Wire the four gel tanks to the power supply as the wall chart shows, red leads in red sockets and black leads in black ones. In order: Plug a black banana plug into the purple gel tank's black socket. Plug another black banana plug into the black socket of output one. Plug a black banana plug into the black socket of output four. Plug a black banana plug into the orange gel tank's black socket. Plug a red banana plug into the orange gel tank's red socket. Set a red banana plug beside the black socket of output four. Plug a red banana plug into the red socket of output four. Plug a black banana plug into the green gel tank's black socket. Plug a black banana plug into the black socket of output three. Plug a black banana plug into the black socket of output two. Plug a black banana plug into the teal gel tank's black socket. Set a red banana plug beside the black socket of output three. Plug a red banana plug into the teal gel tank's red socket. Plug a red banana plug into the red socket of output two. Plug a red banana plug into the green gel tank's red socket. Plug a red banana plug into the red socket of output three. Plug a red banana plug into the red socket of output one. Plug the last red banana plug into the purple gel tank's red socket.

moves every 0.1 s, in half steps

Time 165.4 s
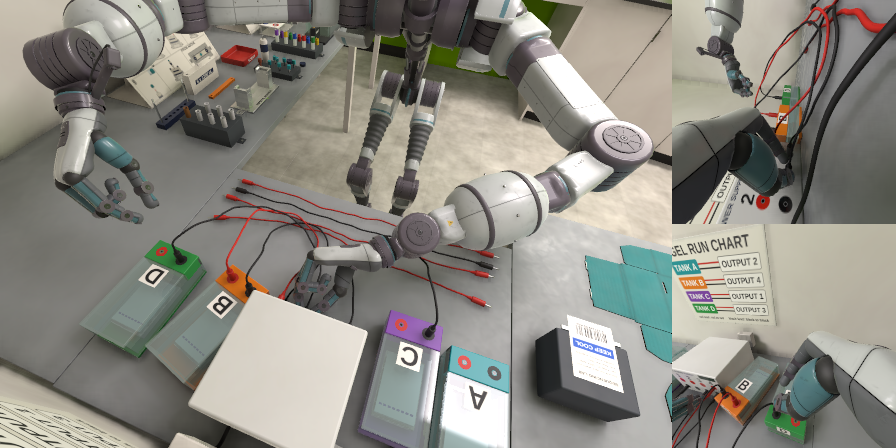C552 R423606339554582481467500406005t522540653i524577655m509555593e404578487 L496646312455554429589535470002t523458653i524427653m509444578e647602380

R517510543503500508500 L523460535500498500500t500502500m500500502
R523510550505500518500 L530450545501492498500t499502501i499499501
R525508551508500526500e489474539 L537442553502480496500i500498501m500501508e543472511
R526510549511500529500e494468528 L544438558503470495500i500498501m500504508
R526510545512500532500 L549440556503466493500t499500500m500501508
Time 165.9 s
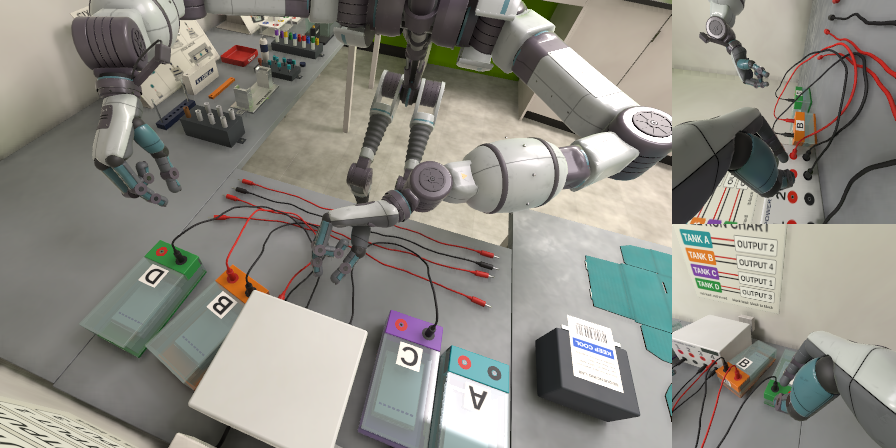C552 R428609353536592486466499406005t522540653i524577655m509555593e401574498 L507631326469556423593532486005t522461653i524424655m509447587e659596383

R524512544512500532500 L554448549503464493500m500498505
R523510541512500532500 L558458542503464493500m500498504
R522512539512500532500 L563464536503462493500e514478504
R523512537511500534500 L566472528503462493500m500501502e510476502
R523512537511500534500 L568480525503462493500e506480501
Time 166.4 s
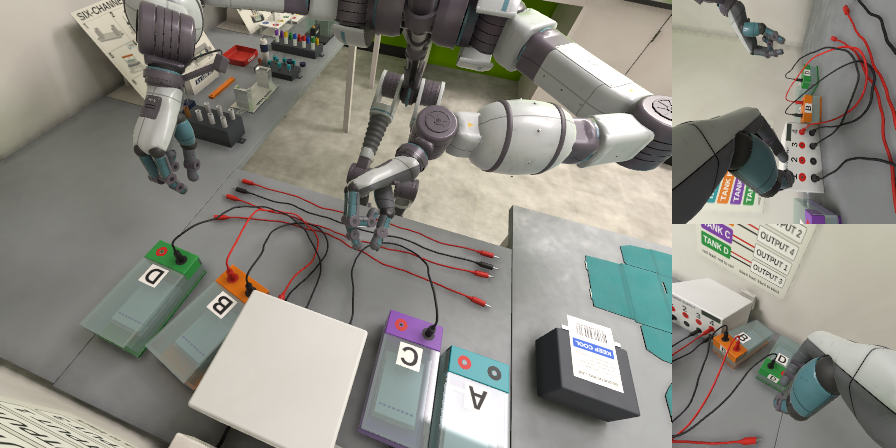C552 R433613364506600495466497406005t522540653i524577655m509555593e401569501 L525621336499559420594527519005t521460653i524424655m509446592e665590385

R524512538512502532500 L568488520504462491500
R523512537512502532500e506482487 L569490517504462491500
R523514535512500532500e508478484 L569492512502462490500
R523514537512500532500 L570496510502462492500
R521516536512500532500 L570500510503462493500
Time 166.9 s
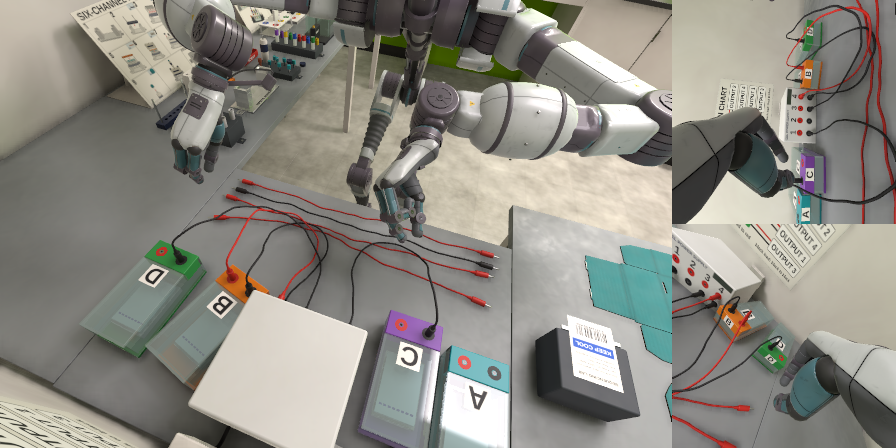C552 R437617375476597504466496406005t522540653i524577655m509555593e402565499 L546619341529561426584520550005t521460653i524424655m509446593e666588385

R522516534512500532500 L572502507504462491500e495492497
R523518535512502532500 L573502505504462491500e496492498
R523520537512502532500 L573504503504462491500e496494498
R523522537514502533500 L575508504503462493500e500498500
R520524538514500533500 L578510503503460493500e502498501
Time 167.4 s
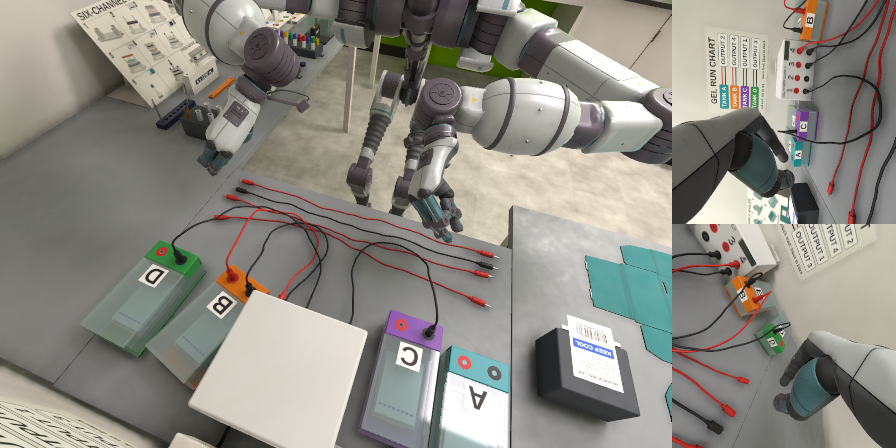C552 R442621386449585514466495406005t522540653i524577655m509555593e405562492 L567621344555561443563514576005t521460653i524424655m509446593e667587386

R521526536511500534500 L581514500504460491500
R521530536512502532500 L581518500504462491500
R521532532512502527500e519494454 L574524501503468493500
R517532525509502524500e519496458 L566526500503472495500e514504509
R513534524507502523500e518502457 L560532499503476495500e515482507
